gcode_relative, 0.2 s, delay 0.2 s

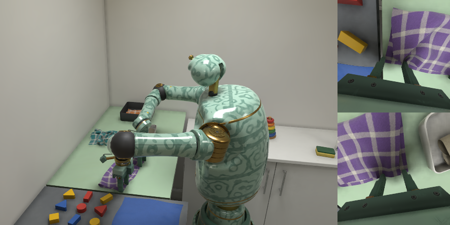R 433 -69 15, 0 0 -100, -14 -99 0, 45. L 468 136 16, 1 0 -100, -14 -99 0, 46. Base. Camera 128 1188 857, 13 -91 -40, -99 -15 3

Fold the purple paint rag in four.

T1 G91 G1 X-0.5 Y-2.5 Z4.1
T2 G91 G1 X0.0 Y2.2 Z4.0
